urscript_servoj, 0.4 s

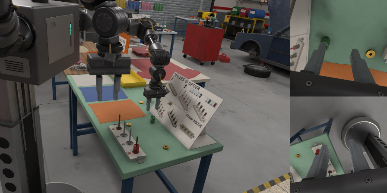R joints 140 41 -126 128 -68 28 -129, 419 -291 412, 0 0 -100, -87 -50 0, 36. L joints 89 32 -116 96 -64 -4 99, 515 259 120, 0 0 -100, -82 -58 0, 44. Torso joints 846. Base. Camera 593 -883 697, -10 91 -41, 98 16 11
servoj([2.4358, 0.7083, -2.1915, 2.2287, -1.1802, 0.4907, -2.2508]) # right
rq_move(172) # right
servoj([1.5473, 0.5587, -2.0207, 1.6820, -1.1122, -0.0734, 1.7246]) # left
rq_move(153) # left
set_torso([0.846])
set_base([0.000, 0.000, 0.0000])

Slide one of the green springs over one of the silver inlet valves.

servoj([2.4423, 0.7093, -2.1907, 2.2264, -1.1838, 0.4982, -2.2546]) # right
servoj([1.5050, 0.6179, -2.0741, 1.5987, -1.0299, -0.0690, 1.6555]) # left
set_torso([0.843])
set_base([0.000, 0.000, 0.0005])
